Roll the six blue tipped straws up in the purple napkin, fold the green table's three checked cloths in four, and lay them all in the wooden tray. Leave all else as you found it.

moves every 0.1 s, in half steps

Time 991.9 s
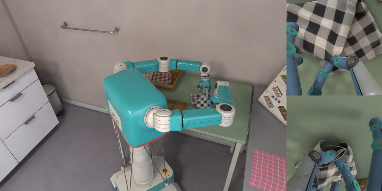C539 R601762535494596526401491510000t500496622i576500622m500506621r425500622e586703451 L592759563503599490400502496000t500502622i576500621m500490621r425500622e521704589

L497490500
hold
hold
hold
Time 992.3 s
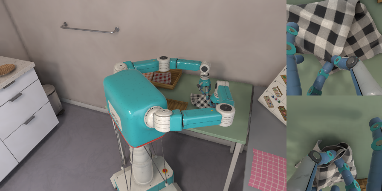C539 R601762535494596526401491510000t500496622i576500622m500506621r425500622e586703451 L592758563503599490400502495000t500502622i576500621m500490621r425500622e521704590

R500490500500496500500 L497490500500498500500
R499482502501494498500 L497482500501494498500
R499474504500492497500 L497474500501492498500
R502470504498490496500 L494468501501490498500
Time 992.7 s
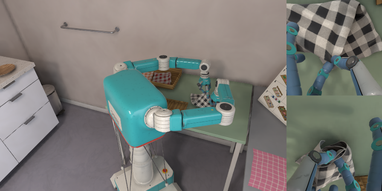C539 R602759536494596526400492505000t500496622i576500622m500506621r425500622e586702451 L592754564504599491401503490000t500502622i576500621m500490621r425500622e520702591

R502464504498488496500 L494462501502486497500
R501460506499486494500 L495458504501484496500
R502458507499486494500 L494456501500486497500
R502458507499486494500 L494456501501486498500e495472509
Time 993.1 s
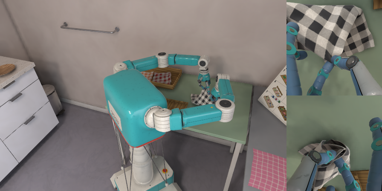C539 R602751537495597525400496496000t500496622i576500622m500506621r425500622e586698454 L591746564507599492402506481000t500502622i576500621m500490621r425500622e519698595

R502460507501486496500 L496458502502486497500
R503460510501488496500 L498458503502486494500
R506462512499488494500 L498458503502486494500
R507462513502488494500 L499458507504488495500
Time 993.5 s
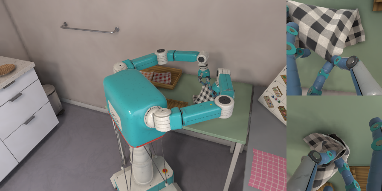C539 R604743539496597524401500486000t500496622i576500622m500506621r425500622e586694456 L591738565512599494405510470000t500502622i576500621m500490621r425500622e518693597

R509462515505488491500 L501458508505488494500
R513462515505488491500 L503460510506488492500
R514462518506488492500 L504460511506488492500
R512464520507490491500 L506460512506490492500
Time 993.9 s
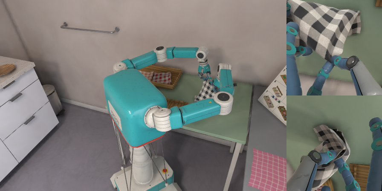C539 R607736543499596527403506477000t500496622i576500622m500506621r425500622e585691459 L592729567517598500409516462000t500502621i576500621m500490621r425500622e518688598

R512464520507490491500 L506460512507490491500
R512464520507490491500 L503460512507490491500
R512464520507488491500 L503460512507490491500
R512464520507488491500e493480515 L506460512507488491500e498490499
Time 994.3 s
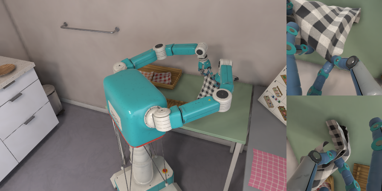C539 R610727548504594533406515469000t500496622i576500622m500506621r425500622e584688462 L594720571525597508414526456000t500502621i576500621m500490621r425500622e517683598

R515464519507490491500 L506460512506488492500e495474496
R514464518505490491500 L504462511506490492500
R512464520507490491500 L506460512507490491500
R514466521507490491500 L505464514507490491500
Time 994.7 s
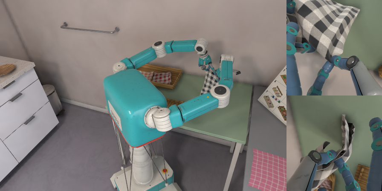C539 R614720553508592538410523463000t500496622i576500622m500506621r425500622e582685466 L596712574530594514420533450000t500502621i576500621m500490621r425500622e516678597

R516468522507490491500 L508464516507490491500
R514466524509490492500 L508466516507490491500
R513470523509492492500 L508468516509490492500
R514470521510492490500 L507470518509492492500
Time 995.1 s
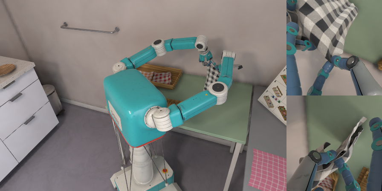C539 R618714558511589545415531458000t500496622i576500622m500506621r425500622e581683470 L598705578535591522426542447000t500502621i576500621m500490621r425500622e515675596

R514470524510490490500 L508472516509492492500
R515470527509490492500 L509470517510490490500
R514472524509492492500 L509470517512490491500
R514472524510492490500 L508472519511492493500
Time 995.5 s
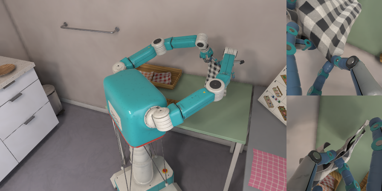C539 R621708564513585551420540455000t500496622i576500622m500506621r425500622e578681476 L600699582539586532433550445000t500502621i576500621m500490621r425500622e515672594

R513472523509492492500 L508472516509492492500
R510476520508492493500 L506476515506492492500
R508480516508494493500 L503480512505494494500
R505486509505496494500 L504484508505494496500
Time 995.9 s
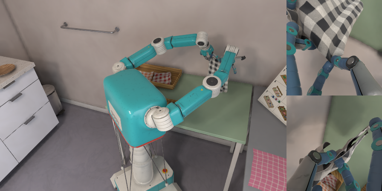C539 R624704568514581557424546454000t500496622i576500622m500506621r425500622e575680481 L602695585542583537438556445000t500502621i576500621m500490621r425500622e515670593

R502492504
L499494502i499500501
hold
hold
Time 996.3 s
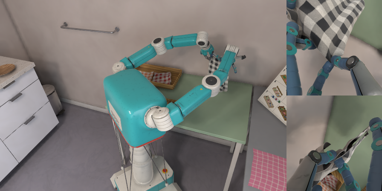C539 R625703569515581557425547454000t500496622i576500622m500506621r425500622e574679482 L602695585542582538438557445000t500502621i576500622m500490621r425500622e515669592

R497498498
hold
hold
hold
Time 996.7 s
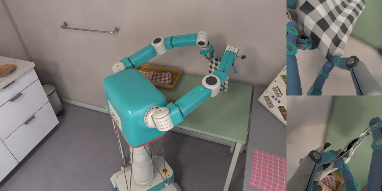C539 R624703569515581557425547454000t500496622i576500622m500506621r425500622e574679482 L602695585542582538438557445000t500502621i576500622m500490621r425500622e515669592

hold
hold
hold
L499498502
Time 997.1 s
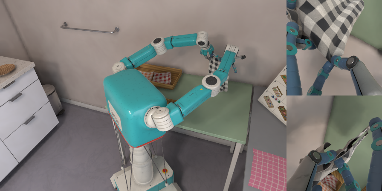C539 R624703569515581557425547454000t500496622i576500622m500506621r425500622e574679482 L602695585542582538438557445000t500502621i576500622m500490621r425500622e515669592

hold
hold
hold
hold
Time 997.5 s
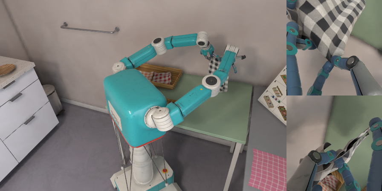C539 R624703569515581557425547454000t500496622i576500622m500506621r425500622e574679482 L602695585542582538438557445000t500502621i576500622m500490621r425500622e515669592

hold
hold
hold
hold
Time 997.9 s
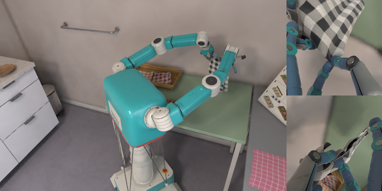C539 R624703569515581557425547454000t500496622i576500622m500506621r425500622e574679482 L602695585542582538438557445000t500502621i576500622m500490621r425500622e515669592

hold
hold
R500502500 L499502504501498498500
R502508504501498498500 L501508506
R504516508502498497500 L502516507501498498500
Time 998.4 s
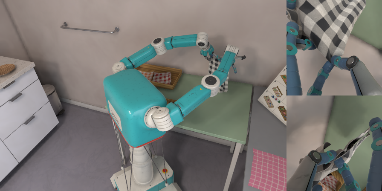C539 R625704570515580558425547453000t500496622i576500622m500506621r425500622e574680483 L603696586542582539439558446000t500502621i576500622m500490621r425500622e515670592

R507520508504500495500 L502522507502498497500
R509524512505500496500 L502526507502498497500
R509526512505498496500 L502526507502500497500
R506526512 L501526506502500497500e499508512
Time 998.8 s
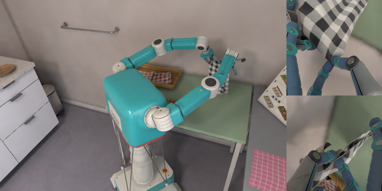C539 R627710572516578560427550454000t500496622i576500622m500506621r425500622e574684485 L604702588544580541440560447000t500502621i576500622m500490621r425500622e515673595

R504524505502500497500 L499526502
R498522499501500498500 L494524495
R495520494 L491524488
R493520489496500502500 L488520486496500502500
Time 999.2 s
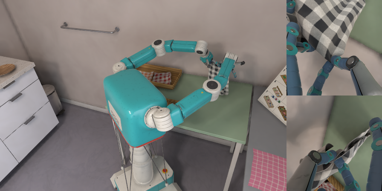C539 R627716572517578560427551454000t500496622i576500622m500506621r425500622e576687483 L603708587544580541441560447000t500502621i575500622m500490621r425500622e515675597

R488518486495500504500 L483520482495500504500
R485518483495500504500 L482520478495500504500
R485518481495500504500 L483520477495500504500
R485518481495500504500e514500473 L483518479495500504500
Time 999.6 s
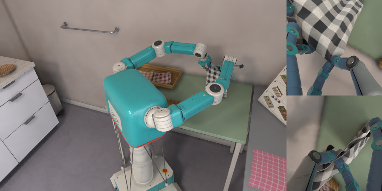C539 R624721569515581557425547453000t500496622i576500622m500506621r425500622e578690478 L599713582542583538439556444000t500502621i575500622m500490621r425500622e515677599

R485518481495500504500e513500477 L483518479494500505500
R485516481495500504500 L483520479494500505500
R485518481494500505500 L482520478495500504500
R485518481495500504500 L482520478495500504500
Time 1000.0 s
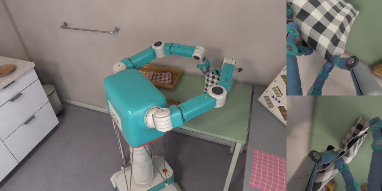C539 R622725565512584554424543451000t500496622i576500622m500506621r425500622e581690473 L596718578540585534437552442000t500502621i575500622m500490621r425500622e515680600

R483518482495500504500 L483518479495500504500
R486520479494500505500 L484520478495500504500
R485518481495500506500 L484520478495500504500
R485518481496500505500 L483520479495500504500
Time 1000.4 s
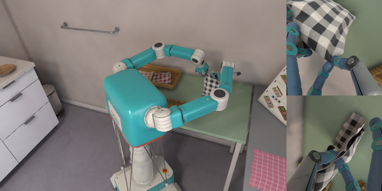C539 R618730561509586550423538449000t500496622i576500622m500506621r425500622e582692469 L593723574537588531436548440000t500502621i575500622m500490621r425500622e515682601

R485520481495500504500 L485520481495500504500
R485520481495500504500 L485522481496500505500
R486518482495500504500 L485522481496500505500
R485520481495498504500 L483520479495500504500
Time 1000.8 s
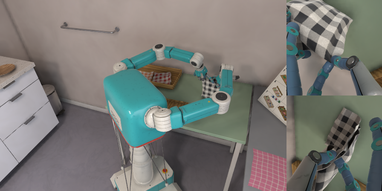C539 R615735557507588547421534448000t500496622i576500622m500506621r425500622e584694465 L590728569534590528435544439000t500502621i575500622m500490621r425500622e516685601

R485520481495500504500 L483520479494500505500
R485518481495500504500 L483520479494500505500
R485520481494500505500 L483520479495500504500e502508501
R485520481494500505500 L485520481495500504500e502504501
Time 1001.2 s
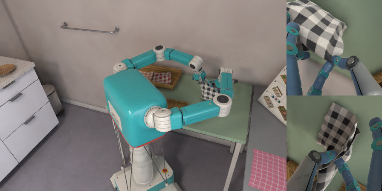C539 R612741552504590543420528447000t500496622i576500622m500506621r425500622e585696461 L586734564531592524433539437000t500502621i575500622m500490621r425500622e516688601

R486518482495500504500 L485520481495500504500e500508500
R486518482495500504500 L483520479495500504500e503518500
R485518481495500504500 L483520479495500504500e504520498
R485522481494500505500 L483524479494500505500e504520498
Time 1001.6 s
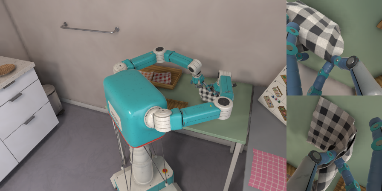C539 R609745548501592539420524446000t500496622i576500622m500506621r425500622e585699459 L583740560528594520432534435000t500502621i575500622m500490621r425500622e516691601

R486512482495500504500e501500486 L486518479494500505500e501510498
R483516479494500505500 L483520479494500505500
R485514481494500505500 L484518478493500502500
R485520481494498505500 L484522478494500505500
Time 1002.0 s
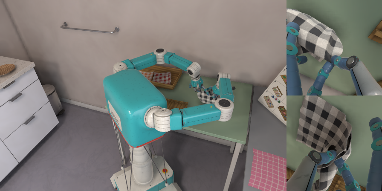C539 R606750544498594535419518445000t500496622i576500622m500506621r425500622e586699456 L579745555525596515431528434000t500502621i575500622m500490621r425500622e517694601

R486516482494500505500 L483520479494500505500
R486514482494500505500 L483520479495500504500
R486514482494500505500 L483520479495500504500
R486516479492500504500 L484520478494500505500
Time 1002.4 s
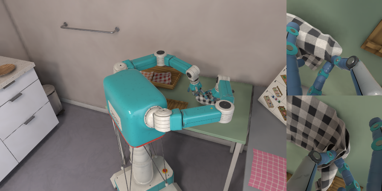C539 R603753541494595531418513444000t500496622i576500622m500506621r425500622e586701454 L576749552522597512430524433000t500502621i575500622m500490621r425500622e517697600

R486516479493500502500 L484520478494500505500
R485512481493500502500 L483518477494500505500
R483510479492500504500 L483516477494500505500
R484510478492500504500 L483516477492500504500
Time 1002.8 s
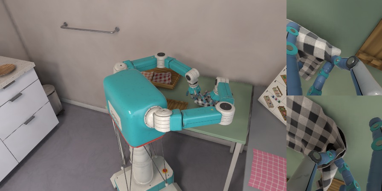C539 R599757536491597525418507443000t500496622i576500622m500506621r425500622e586702452 L572755546518598506429517431000t500502621i575500622m500490621r425500622e517701599

R486508476492500504500 L484516475492500504500
R484506475490500503500 L482514474494500505500
R483506477492500501500 L482512474494500505500
R484506478492500501500 L483512477494500505500
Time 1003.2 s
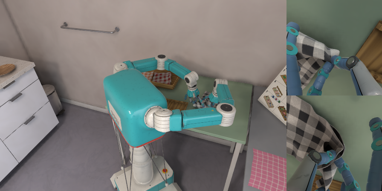C539 R596759530490598519418502443000t500496622i576500622m500506621r425500622e586702450 L569758540514599501429510431000t500502621i575500622m500490621r425500622e518705598

R486504479493500502500 L486510479495500504500
R489502484494500501500 L489508484496500502500
R493502489496500502500e501492498 L491506488496500502500
R496500495497500500500e500492500
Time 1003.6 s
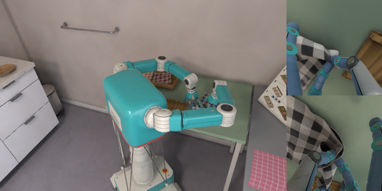C539 R594761527489598515418499443000t500496622i576500622m500506621r425500622e586701448 L566761537512599498429507430000t500502621i575500622m500490621r425500622e518707597

R497498498
hold
L498498499
hold
R498496499 L497496498
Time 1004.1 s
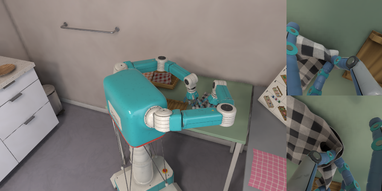C539 R594761527489598514418499443000t500496622i576500622m500506621r425500622e586701448 L567761537512599498429507430000t500502621i575500622m500490621r425500622e518707597

R496498495500498500500 L496498495502500501500
R493500492498496499500 L496498492500500503500
R493502489498496499500 L495500491500500503500
R491502488498494499500 L491500488500500503500
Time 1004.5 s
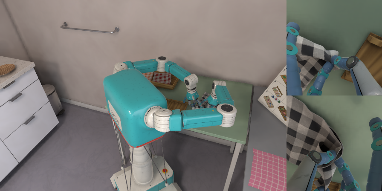C539 R593761526489599513419499441000t500496622i576500622m500506621r425500622e586701447 L566761536510599498429506430000t500502621i575500622m500490621r425500622e518707596

R491504485498492499500 L491500485500500503500
R491504485497492498500 L493500487500500503500
R491504485497494498500 L493500487500500503500
R491504485497494498500 L491500485499500504500
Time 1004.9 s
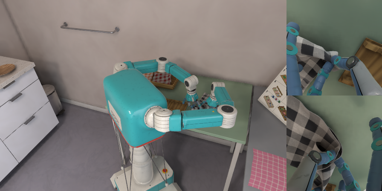C539 R592763523490599511422499437000t500496622i576500622m500506621r425500622e587701446 L565761534508600498429505430000t500502621i575500622m500490621r425500622e519708594

R491504485497492498500 L491500485499500504500
R491504485498492499500 L493502487500500503500
R488504486498492499500 L493502487500500503500
R491504485497494498500 L493500487500500503500
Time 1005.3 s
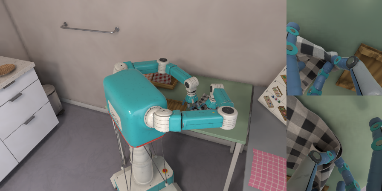C539 R590764520491599509426499432000t500496622i576500622m500506621r425500622e587702444 L563762530505600498428502430000t500502621i575500622m500490621r425500622e520709591

R491502488497494498500 L493500487500500503500
R495502491498494499500 L495500491500500503500
R495500494 L495498494
R496500495 L496498495
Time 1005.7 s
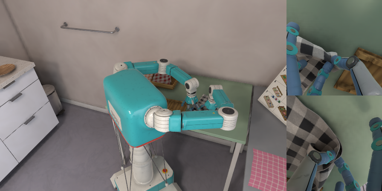C539 R589765518491599507429499430000t500496622i576500622m500506621r425500622e587702442 L562763528503600498428501430000t500502621i575500622m500490621r425500622e520709590

R497498498
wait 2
Rt500515490m500481487r499500499 Lt500483487i501500500m500525482r499500500
Rt500506495i507500496m500490493r493500496 Lt500493493i507500496m500516490r493500497
Rt500492499i512500494m500505500r487500493 Lt500509500i513500493m500500499r488500494
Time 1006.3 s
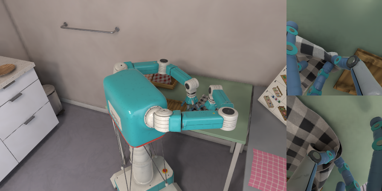C539 R589766518491599507429499430000t500495622i579500620m500506620r421500620e587702442 L562763528503600498428501430000t500503621i579500620m500490621r421500620e520709589

Rt500485501i516500491m500513502r484500491 Lt500517502i518500488m500491502r483500488
Rt500485501i515500489m500515503r485500489 Lt500517502m500488503r486500490
Rm500511503r493500494 Li508500493
Rt500497500m500504501r495500495 Lt500504500i503500497m500495501r495500496
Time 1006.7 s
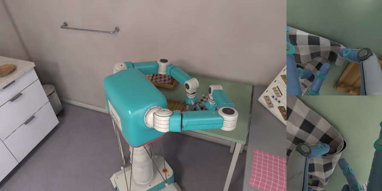C539 R589766518491599507429499430027t500479623i593500611m500520623r408500612e587702442 L562763528503600498428501430027t500521623i593500612m500481623r405500609e520709589

Ri503500497r494500495 Li503500497m500499500
Ri503500497 Lt500499500
Ri502500498r497500497
Ri502500498
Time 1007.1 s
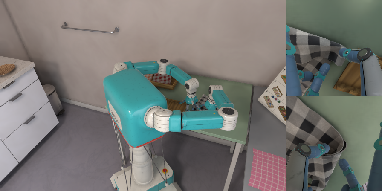C539 R589766518491599507429499430027t500480623i593500611m500520623r405500610e587702442 L562763528503600498428501430026t500520623i592500612m500480623r404500609e520709589

Rr499500499
Ri502500498r498500498
Ri502500498r498500498
Ri504500496r497500497
Rr498500498
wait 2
R500490497r498500498 L497490498
R499480494 L497482498
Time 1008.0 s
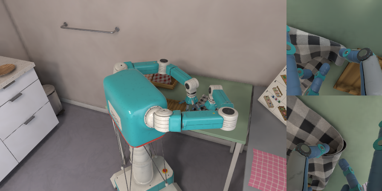C539 R589765518491599507429499430027t500480623i592500612m500520623r408500612e587701442 L561762528503600498428501430026t500520623i592500612m500480623r404500609e520709589

R501470493498502499500r498500498 L496474499e502482504
R503464492498504499500r496500496 L496470499498502499500
R508462496500506500500 L502468507
R514462498499506502500 L509470515498500499500
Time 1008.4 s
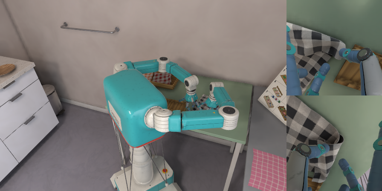C539 R590758516492599507427498432027t500480623i592500612m500520623r408500612e587698441 L561757528504600498428501431026t500520623i592500612m500480623r404500609e520705591

R525464504499508502500 L516474522
R531468509500508500500 L521476529498500499500
R534472511500508500500e499482517 L526476532497500498500
R536470513499508502500 L526478535
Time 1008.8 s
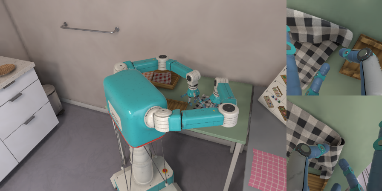C539 R595752517491599507424498436027t500480623i592500612m500520623r408500612e587695443 L565752533504600496428501431026t500520623i592500612m500480623r404500609e519702594

R534472511499508502500 L524478534500500497500
R535472510500508500500 L526478532
R533472510500508500500 L524480531498500499500
R528476509500508500500 L519482527
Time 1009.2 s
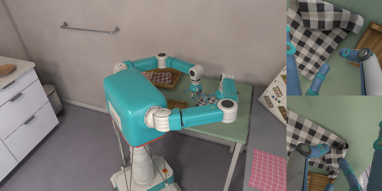C539 R604746520490599506419496441027t500480623i592500612m500520623r408500612e586692448 L572748541506600495428501431026t500520623i592500612m500480623r404500609e519700596

R522480507500506500500 L514486521
R515486504500504500500 L510488513501500498500
R506492502 L505492506
L500496503
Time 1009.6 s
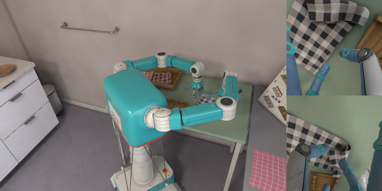C539 R608743521490599507417496444027t500480623i592500612m500520623r408500612e586692450 L575746545506600495428501431026t500520623i592500612m500480623r404500609e519699597

hold
hold
R500500497500498500500 L500504497500502500500
R500504497500494497500 L501510496500506500500
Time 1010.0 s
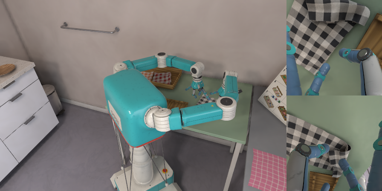C539 R608744521491599507418496443027t500480623i592500612m500520623r408500612e586692450 L575747545506600495427501432026t500520623i592500612m500480623r404500609e519699597

R501508496498492496500 L502518494502510501500
R502512494496490495500 L503524492503512502500
R502516494498488493500 L506530492503512502500
R501518493498486493500 L506532492502514501500
